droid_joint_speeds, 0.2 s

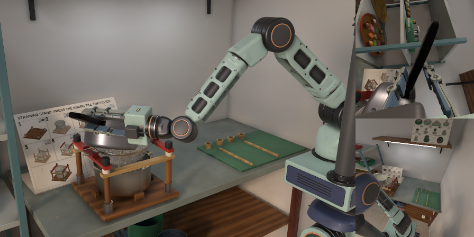R joints -71 42 3 97 43 -59 -128, 406 671 1195, 79 61 -1, -9 14 99, 39. Torso joints 424. Base. Camera -587 1080 1551, 77 -56 -32, -58 -81 1

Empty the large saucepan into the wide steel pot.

[0.01, -0.02, 0.01, 0.00, 0.01, 0.00, 0.04, 1.00, 0.000, 0.000, 0.000, 0.00]
